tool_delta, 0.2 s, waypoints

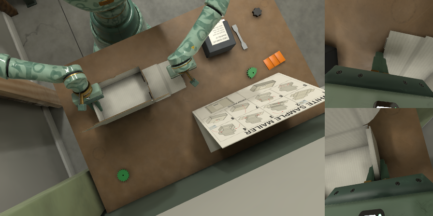R -265 1026 91, 21 85 -47, -91 0 -41, 9. L 93 1038 255, 12 99 5, -91 13 -40, 0. Base. Camera 1051, 1 100 9, 100 -1 0

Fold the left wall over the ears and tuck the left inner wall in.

R499500503500501500499 L500508499499499500500 B500500500
